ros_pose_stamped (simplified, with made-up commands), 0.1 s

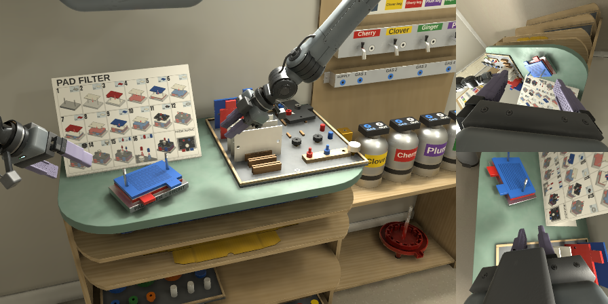R 136 -200 158, 19 68 -70, 87 21 44, 26. L -139 175 244, 41 -54 -73, 35 83 -43, 94. Base. Camera -954 -77 735, 85 -9 -51, -12 -99 -1
right_pose: {position: {x: 0.1364, y: -0.1999, z: 0.1583}, orientation: {x: -0.510, y: -0.770, z: -0.366, w: 0.116}}
right_gripper: {position: 0.0265}
left_pose: {position: {x: -0.1386, y: 0.1752, z: 0.2436}, orientation: {x: 0.115, y: 0.923, z: -0.263, w: 0.255}}
left_gripper: {position: 0.0940}
base: {forward: 0.0000, left: 0.0000, turn_left: 0.000}

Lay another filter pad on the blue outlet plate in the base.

right_pose: {position: {x: 0.1584, y: -0.2259, z: 0.1600}, orientation: {x: -0.553, y: -0.758, z: -0.307, w: 0.157}}
left_pose: {position: {x: -0.1385, y: 0.1752, z: 0.2436}, orientation: {x: 0.115, y: 0.923, z: -0.263, w: 0.255}}
base: {forward: -0.0001, left: 0.0001, turn_left: 0.000}
